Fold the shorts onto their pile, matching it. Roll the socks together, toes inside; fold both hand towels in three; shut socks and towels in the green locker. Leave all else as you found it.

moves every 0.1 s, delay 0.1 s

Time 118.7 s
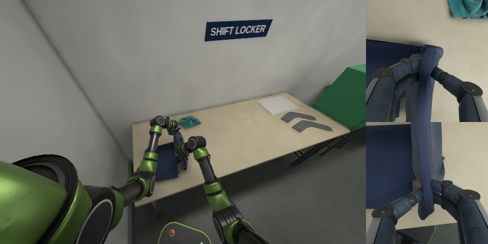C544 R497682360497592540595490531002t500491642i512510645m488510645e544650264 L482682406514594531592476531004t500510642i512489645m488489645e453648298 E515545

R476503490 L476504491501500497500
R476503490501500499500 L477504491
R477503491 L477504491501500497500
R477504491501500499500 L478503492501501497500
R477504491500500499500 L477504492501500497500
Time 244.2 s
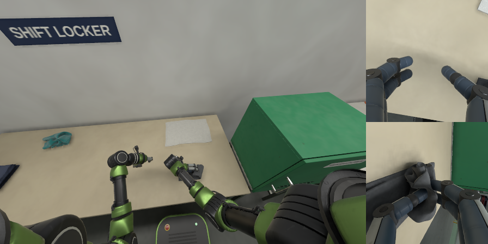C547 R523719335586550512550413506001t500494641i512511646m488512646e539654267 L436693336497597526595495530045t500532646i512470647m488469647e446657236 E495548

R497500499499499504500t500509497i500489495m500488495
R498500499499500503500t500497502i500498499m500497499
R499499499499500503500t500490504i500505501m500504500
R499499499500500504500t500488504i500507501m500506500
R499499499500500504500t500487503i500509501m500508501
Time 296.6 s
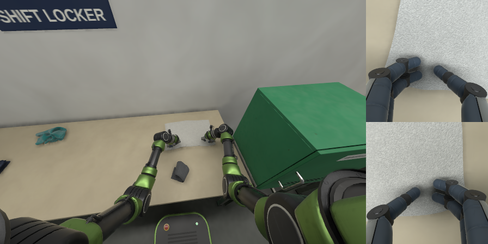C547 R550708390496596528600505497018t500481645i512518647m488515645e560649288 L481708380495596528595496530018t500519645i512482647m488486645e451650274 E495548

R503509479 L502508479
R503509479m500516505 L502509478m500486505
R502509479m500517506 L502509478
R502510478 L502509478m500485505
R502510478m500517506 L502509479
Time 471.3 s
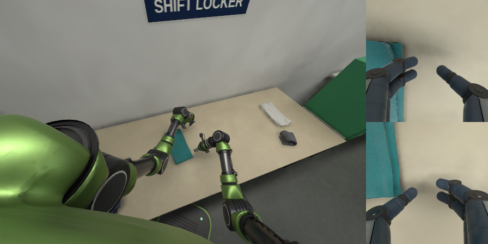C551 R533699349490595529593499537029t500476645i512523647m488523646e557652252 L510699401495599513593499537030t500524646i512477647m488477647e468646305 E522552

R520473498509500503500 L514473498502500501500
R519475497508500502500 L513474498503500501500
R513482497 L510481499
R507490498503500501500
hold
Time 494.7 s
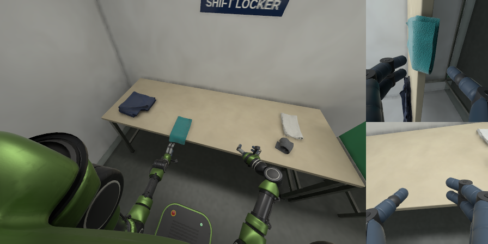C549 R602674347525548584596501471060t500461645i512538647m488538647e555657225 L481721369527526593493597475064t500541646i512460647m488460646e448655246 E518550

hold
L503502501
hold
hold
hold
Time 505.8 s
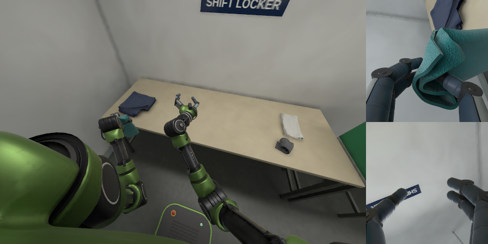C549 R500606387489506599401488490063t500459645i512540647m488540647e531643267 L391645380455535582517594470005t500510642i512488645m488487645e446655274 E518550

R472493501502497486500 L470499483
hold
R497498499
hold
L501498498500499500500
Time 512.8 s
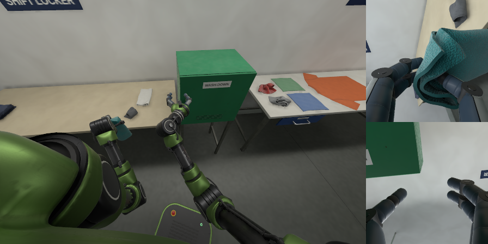C549 R493605387487506599401500487064t500459645i512540647m488540647e527642268 L383645376450535579519594471005t500510642i512487645m488488645e444655274 E518550

B501469493
B501473494
B501478495
B500482496
B500487497
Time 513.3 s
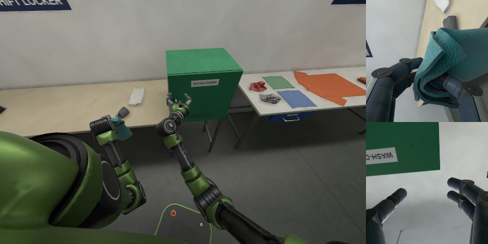C549 R493605387487506599401500487064t500459645i512540647m488540647e527642268 L383645376450535579519594471005t500510642i512487645m488488645e444655274 E518550

B500491498
hold
hold
hold
hold
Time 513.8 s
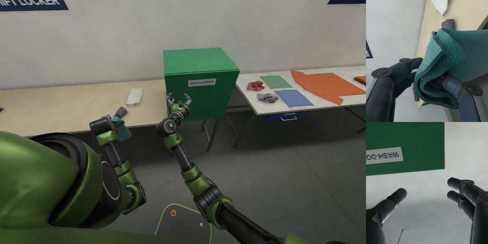C549 R493605387487506599401500487064t500459645i512540647m488540647e528642268 L383645376450535579519594471005t500510642i512487645m488488645e445655274 E518550

hold
hold
hold
hold
hold
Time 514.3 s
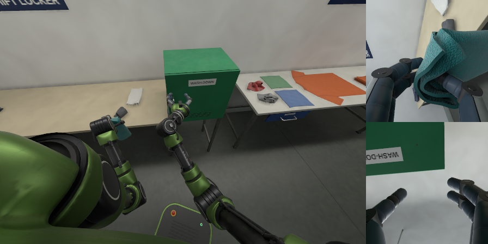C549 R493605387487506599401500487064t500459645i512540647m488540647e528642268 L384645376450535579519594471005t500510642i512487645m488488645e445655274 E518550

hold
hold
E500493
E500471
E500443
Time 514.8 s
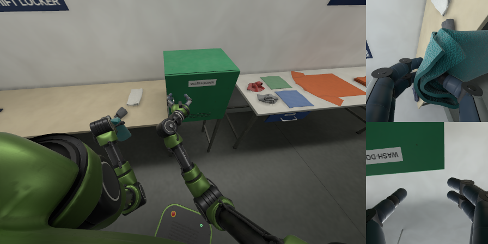C548 R493605387487506599401500487064t500459645i512540647m488540647e528642268 L384645375450535579519594471005t500510642i512487645m488488645e445656273 E518548

E500421
E500419
E500440
hold
hold
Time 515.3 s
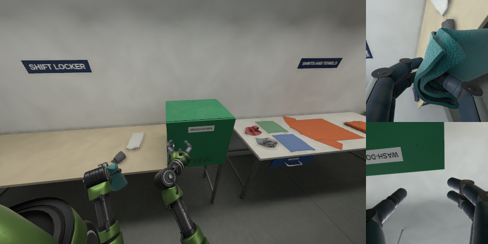C528 R494612383488506599401500488064t500459645i512540647m488540647e528649263 L384652371450535579519594471005t500510642i512487645m488488645e445663269 E518529

hold
hold
hold
hold
hold
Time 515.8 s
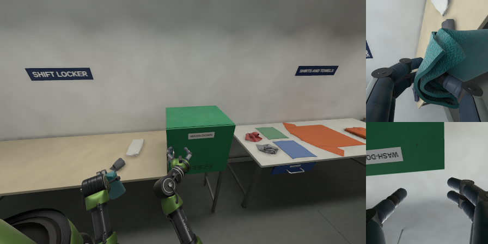C527 R494612383488506599401500488064t500459645i512540647m488540647e528649263 L384652371450535579519594471005t500510642i512487645m488488645e445663269 E518528

hold
hold
hold
hold
R501502498 L501501498
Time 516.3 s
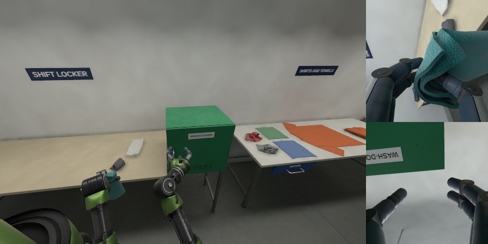C527 R494612383488506599401500488064t500459645i512540647m488540647e528649263 L384652371450535579519594471005t500510642i512487645m488488645e445663269 E518528

R501506498e500507501 L501506498e500507501
R501513498e500513501 L501512498e500514501
R501519499e499520501 L501519499e499521502
R501524499e500524501 L501523499e500524501
R501529499e501527500 L501529499e501526499
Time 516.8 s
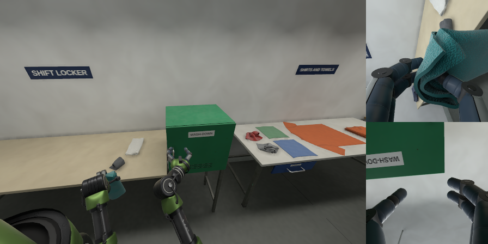C527 R494613383488506599401500488064t500459645i512540647m488540647e528649263 L384653371450535579519594470005t500510642i512487645m488488645e445663269 E518528

R501531498e501528499 L501531499e501527498
R501529498e500527499 L501529499e501527499
R501527498e500526500 L500527499e500527500
R501526498e500526501 L500526498e500526501
R501525499e499526501 L500525498e499527501
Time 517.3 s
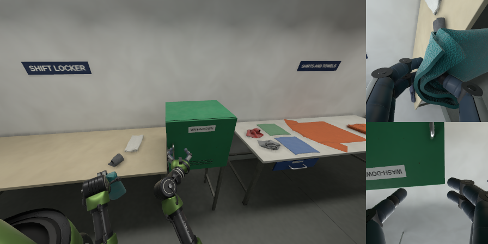C527 R494614383488506599401500488064t500459645i512540647m488540647e529650263 L384654371450535579519594471005t500510642i512487645m488488645e445663268 E518528

R500525499e499526501 L501525498e499527501
R500526499e499527501 L501525499e499527501
R501526498e499527501 L501525499e499527501
R501526498e500527500 L501526499e499527501
R501527498e500527500 L501526499e500527501
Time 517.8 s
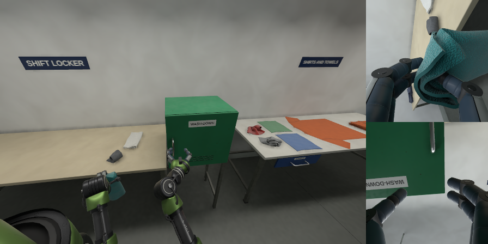C527 R494614383488506599401500488064t500459645i512540647m488540647e529650263 L384654371450535579519594471005t500510642i512487645m488488645e445663268 E518528

R501526499e500526501 L501525499e499527501
R501526499e500526501 L500525499e499527501
R501525499e499526501 L500525499e499527501
R501525498e499526501 L500525498e499527501
R500526498e500527501 L501526498e500527500
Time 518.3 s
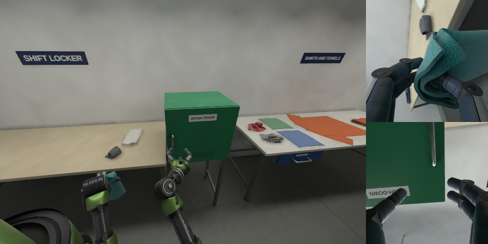C527 R494614383488506599401500488064t500459645i512540647m488540647e529650263 L384654371450535579519594471005t500510642i512487645m488488645e445663269 E518528

R500526498e500527501 L501526498e500527500
R500527499e500527501 L501526499e500527500
R501525499e500526501 L501525499e499527501
R501525499e500526501 L500525499e499527501
R501522498e499526502 L500522499e499526503
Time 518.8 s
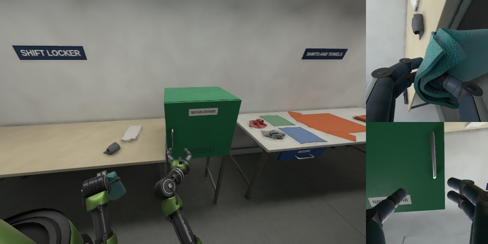C527 R494614383488506599401500488064t500459645i512540647m488540647e528650263 L384654371450535579519594471005t500510642i512487645m488488645e445663269 E518528

R501518498e498524502 L500518499e498525504
R501512498e498517502 L501511499e498518504
hold
hold
hold
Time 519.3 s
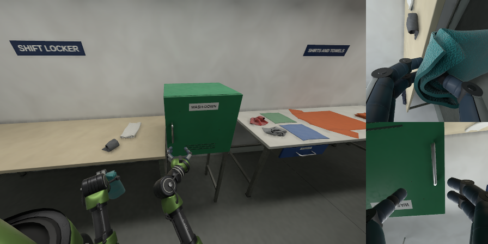C527 R494612383488505599401500488064t500459645i512540647m488540647e528649263 L384652371450535579519594471005t500510642i512487645m488488645e445663270 E518528

hold
R500500501t500501500i500499500m500499500
R496501513t500503500i500498500m500498500
R492502527t500507500i500495500m500495500 L500500499
R489503537501500500500t500502500i500498500m500498500
R488503541t500507499i500494499m500494499
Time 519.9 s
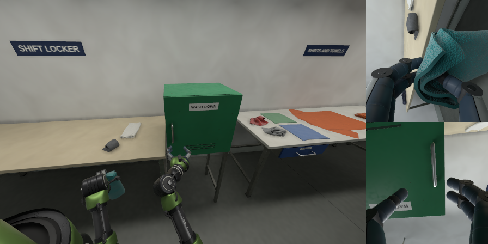C527 R492613388488505599401500488057t500463645i512537647m488537647e526646268 L384652371450535579519594471005t500510642i512487645m488488645e445663270 E518528

R488503542t500502500i500499500m500499500
R488503542501499500500t500506500i500496500m500496500
R488503541t500501500i500499500m500499500
R489503540501499500500t500505499i500495499m500495499
R491501534t500499500i500498500m500498500
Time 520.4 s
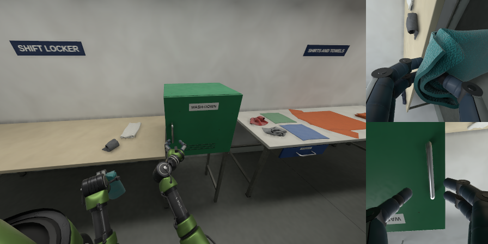C527 R487614406487504599401500487048t500468645i512533646m488533646e521635280 L384652371450535579519594471005t500510642i512487645m488488645e445663269 E518528

R494501526501500501500t500500501i500498501m500498501
R496500520t500502500i500499500m500499500
R498500518t500501500i500498500m500498500
R498500518t500504499i500497499m500497499
R499499518501500500500t500501500i500497500m500498500
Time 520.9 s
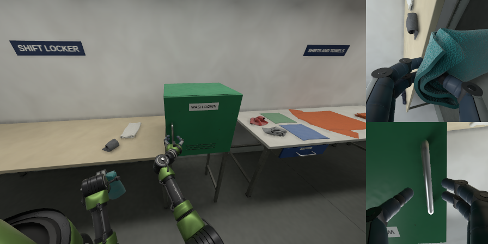C527 R484615417487503599401500487043t500470645i512530646m488530646e518625287 L384652371450535579519594471005t500510642i512487645m488488645e445663269 E518528

R498499518t500504500m500497500
R498499517t500499501m500499501
R499500511
R500499505
hold
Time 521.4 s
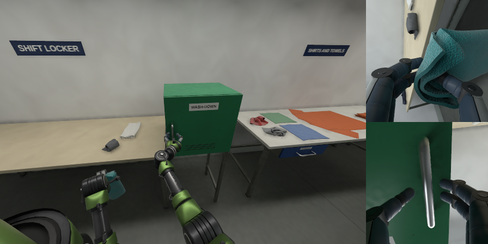C527 R483615424488502599401500488040t500471646i512528646m488528647e517617292 L384652371450535579519594470005t500510642i512487645m488488645e445663269 E518528

hold
hold
Rt500505500i500496501m500495500
Rm500494500
Rt500506500i500495500m500494500
Rt500506500i500494500m500494500
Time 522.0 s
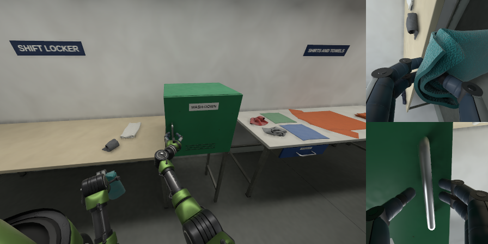C527 R483615425487502599401500487032t500475646i512525647m488524647e517617292 L384652371450535579519594471005t500510642i512487645m488488645e445663269 E518528

Rt500506500i500494500m500494500
Rt500506500i500494500m500494500
Rt500506500i500494500m500494500
Rt500506500i500494500m500494500
Rt500506500i500494500m500494500
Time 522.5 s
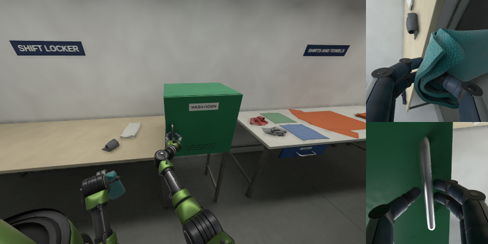C527 R483615425487502599401500487014t500484646i512516647m488515647e517617292 L384652371450535579519594471005t500510642i512487645m488488645e445663269 E518528

Rt500506500i500494500m500494500
Rt500506500i500494500m500494500
Rt500506500i500494500m500494500
Rt500503499i500496499m500497499
Rt500510495i500492496m500492496
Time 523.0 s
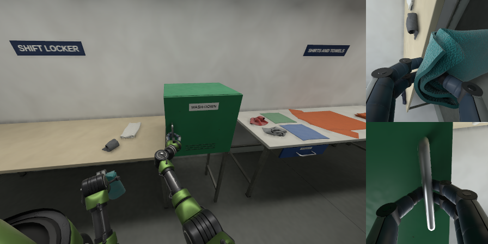C527 R483615425487502599401500487000t500492646i512508647m488508648e517617292 L384652371450535579519594471005t500510642i512487645m488488645e445663269 E518528

Rt500518489i500486492m500485492
Rt500524484i500481489m500480489
Rt500520487i500484491
Rt500519488
hold
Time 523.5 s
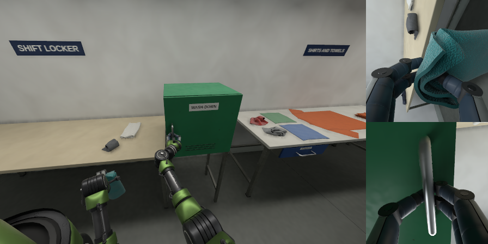C527 R483615425488502599401500488000t500498642i512502644m488502644e517617292 L384652371450535579519594470005t500510642i512487645m488488645e445663269 E518528

hold
R499499496
R499498494500499500500
R499498492500498500500
R499498490
R499498490501498500500i500486493
R500498490501498500500
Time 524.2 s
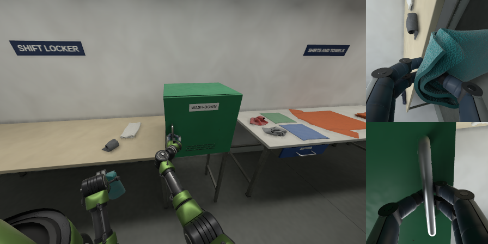C527 R483615423486502599401500486000t500498642i512502644m488501644e517621290 L384652371450535579519594470005t500510642i512487645m488488645e445663269 E518528

R500498490501498500500
R501498490500498500500
R502499490500498500500
R503498491
R503498491501498500500
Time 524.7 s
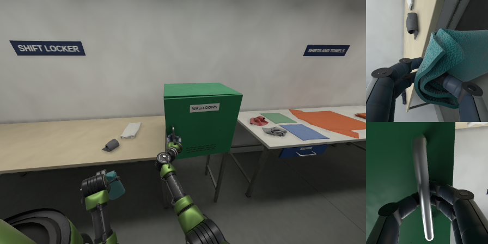C527 R484615420483502599401500483000t500499642i512502644m488501644e519626288 L384652371450535579519594471005t500510642i512487645m488488645e445663269 E518528

R503498491
R503499491500498500500t500516491i500488494m500487493
R503499491500498500500t500510494i500493496m500492496
Rt500504498i500498499m500497499
R502499495t500498501i500503501m500502501
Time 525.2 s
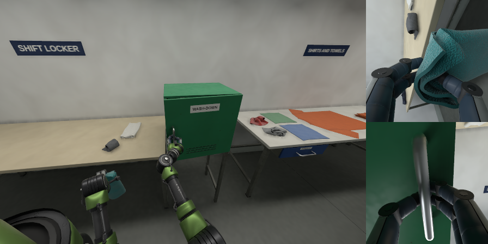C527 R485615417480502598402500480000t500498642i512503644m488502644e521630285 L384652371450535579519594471005t500510642i512487645m488488645e445663269 E518528

Rt500496502i500504502m500504501
R501499498t500496501m500503501
hold
Rt500499500i500501500m500500501
Rt500511495i500492496m500492496
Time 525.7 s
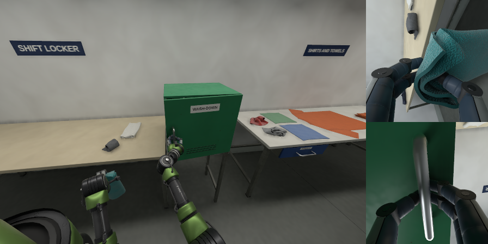C527 R485615416480502598402500480000t500494643i512507646m488506646e521630285 L384652371450535579519594471005t500510642i512487645m488488645e445663269 E518528

Rt500520489i500484492m500484492
R505499491500498500500t500520487i500483491m500483490
R510498480500495500500t500512493i500490495m500489494
R514499469500492500500t500505498i500496498m500495498
R516498463500491500500t500498501i500501500m500501500
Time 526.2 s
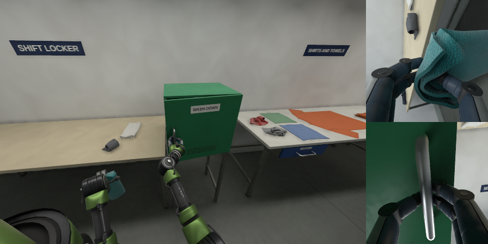C527 R487615411476502597403500476000t500499641i512503644m488503645e525636280 L384652371450535579519594470005t500510642i512487645m488488645e445663269 E518528

R517499462500491501500t500494503i500504502m500504502
R518499463500491501500t500495502m500503501
R518499464501491500500
R519499464501490500500t500499500i500500499m500500499
R520499464501490500500t500510495i500491496m500491496
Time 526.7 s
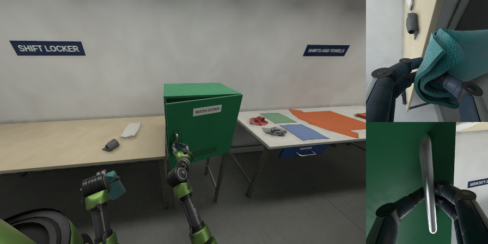C527 R494615397463502593407500463000t500494643i512507646m488506646e534649268 L384652371450535579519594471005t500510642i512487645m488488645e445663269 E518528

R522499465500490500500t500519489i500484492m500484492
R522498466500491500500t500520488i500483491m500483491
R523499466500491500500m500484492
R523499467501490500500
R525499467501490500500m500485492
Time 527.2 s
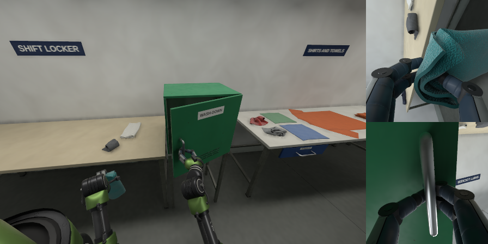C527 R502615383451502587413500451000t500500640i512502644m488502644e543657256 L384652371450535579519594471005t500510642i512487645m488488645e445663269 E518528

R526499468501490500500t500517490m500485492
R526499469500491500500
R527499470500491500500
R528499471500490500500
R529499471500490500500
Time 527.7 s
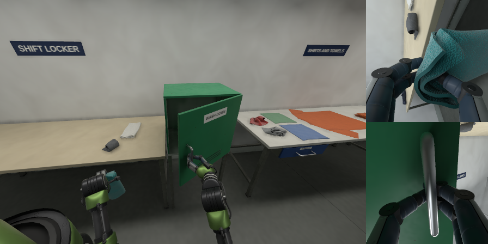C527 R513615370439502580420500439000t500501640i512503644m488502644e551661246 L384652371450535579519594471005t500510642i512487645m488488645e445663270 E518528

R530499472500490501500
R530499473501491501500
R531499473501491500500
R531500474500490500500
R532499475500490500500
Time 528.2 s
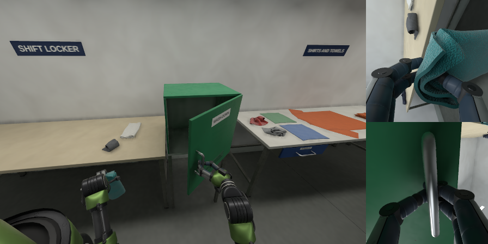C527 R525615359429502571429500429000t500501640i512503644m488502644e557663237 L384652372450535579519594471005t500510642i512487645m488488645e445663270 E518528

R533499476500490500500t500515491
R533499477500490500500t500512493i500488494m500488494
R526499482t500506497i500493497m500493497
Rt500501500i500498500m500498499
R506499495501498500500t500495502i500503501m500502501
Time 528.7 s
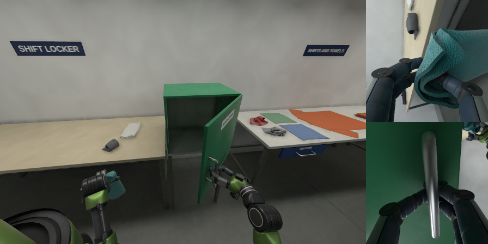C527 R536615351422502562438500422000t500499641i512503645m488503645e559664233 L384652372450535579519594471005t500510642i512487645m488488645e444663270 E518528

R501499498t500494502i500503501m500503501
Ri500503501
hold
hold
Rt500505498i500495498m500496498
R500500500t500515492i500487494m500488494
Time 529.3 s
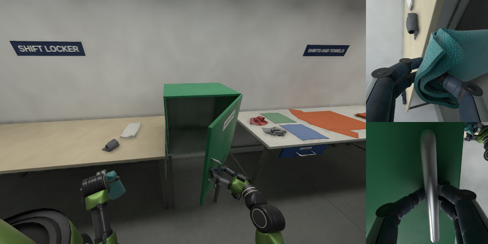C527 R536615351421502561439500421000t500494643i512507646m488505646e559664233 L384652372450535579519594471005t500510642i512487645m488488645e444663270 E518528

Rt500522486i500482490m500482490
Rt500516491i500487493m500487493
Rt500508496i500493497m500493497
Rt500501500i500498499m500498499
Rt500495502i500503501m500503501
Rt500494503i500504502m500504502
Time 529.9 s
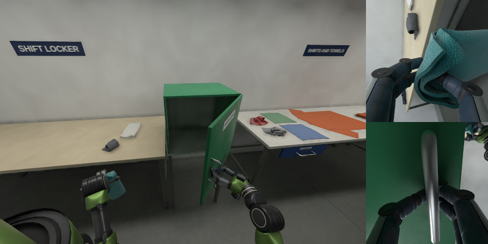C527 R536615351421502561439500421000t500498641i512504645m488504645e559664233 L384652372450535579519594471005t500510642i512487645m488488645e444663270 E518528

R504500497499499500500t500495502i500503501
R514500491499497501500
R525500485499494501500t500499500i500500499m500499500
R533499481500492501500t500511495i500491496m500491496
R536499481500491500500t500520489i500483492m500483491
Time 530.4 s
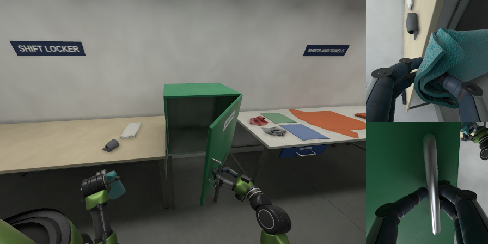C527 R543615348418502557443499418000t500496642i512505645m488505646e561664233 L384652372450535579519594471005t500510642i512487645m488488645e445663270 E518528

R537499482501491500500t500520488i500483491m500483490
R537499483501491500500t500511493i500490495m500489494
R537499484500491500500t500504498i500495498m500495498
R537499485500491500500t500497501i500501500m500500501
R537499486500491500500t500493503i500504502m500503502
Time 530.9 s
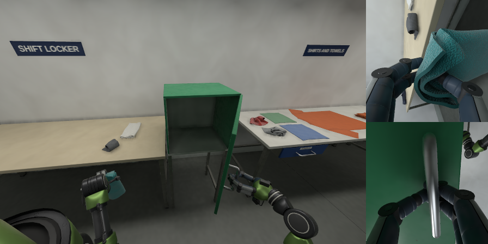C527 R557615341411502546454499411000t500499641i512504645m488504645e565663237 L384652372450535579519594471005t500510642i512487645m488488645e444663270 E518528

R538500487500491500500m500503501
R539499488500491500500
R539499489500491500500t500499501i500501500m500500499
R539499491500492500500t500511495i500492496m500491496
R539500492500492500500t500520489i500484492m500484492
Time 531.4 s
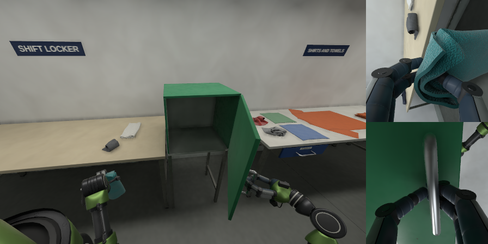C527 R573615336406501535465499406000t500496643i512505645m488505645e574660243 L384652372450535579519594471005t500510642i512487645m488488645e444663270 E518528

R539499493500491499500t500520488i500483491m500483491
R539499494500491499500t500511493i500490495m500489494
R539499495500491500500t500504498i500495498m500495498
R539499495500491500500t500497501i500501500m500500501
R539499496500491500500t500493503i500504502m500504502
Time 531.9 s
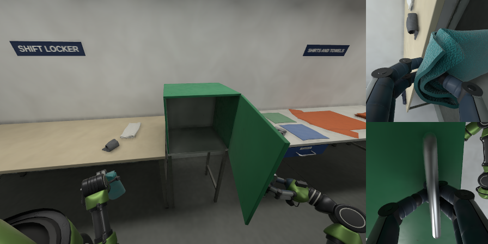C527 R589615334403502523477499403000t500498641i512504645m488503645e586655250 L384652371450535579519594471005t500510642i512487645m488488645e444663270 E518528

R539499498500491500500
R539499499500492500500t500496502i500503501
R539499500500492500500t500500501i500501500m500500499
R539499501500492500500t500511495i500492496m500491496
R539499502500491499500t500520489i500484492m500483492
